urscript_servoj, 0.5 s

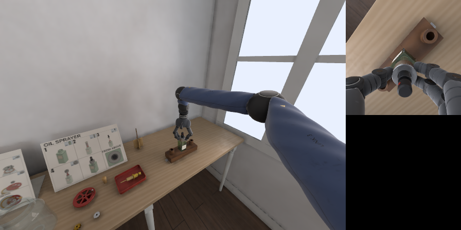R joints 99 -2 -101 65 -84 12 66, 862 183 160, 1 0 -100, 0 100 0, 36, tips 0 -29 176, 15 29 177, -15 29 177. Torso joints 718. Base. Camera 146 27 715, 85 28 -44, 31 -95 0
servoj([1.7315, -0.0373, -1.7599, 1.1307, -1.4623, 0.2136, 1.1604])
rq_move(194)
set_thumb([0.000, -0.029, 0.176])
set_index([0.015, 0.029, 0.177])
set_middle([-0.015, 0.029, 0.177])
set_torso([0.718])
set_base([0.000, 0.000, 0.0000])

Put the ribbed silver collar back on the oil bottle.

servoj([1.7294, -0.0389, -1.7588, 1.1307, -1.4633, 0.2176, 2.1271])
rq_move(220)
set_thumb([0.000, -0.017, 0.173])
set_index([0.015, 0.019, 0.175])
set_middle([-0.015, 0.019, 0.175])
set_base([0.000, 0.000, -0.0003])
